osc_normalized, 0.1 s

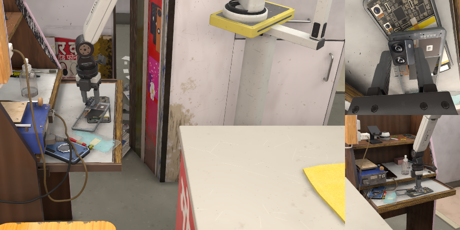R 464 -317 36, -7 2 -100, -46 88 5, 30. Camera 1336 716 798, -67 -53 -52, -65 76 5

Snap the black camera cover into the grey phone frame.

[0.004, 0.003, -0.008, 0.000, 0.000, 0.000, 0.24]
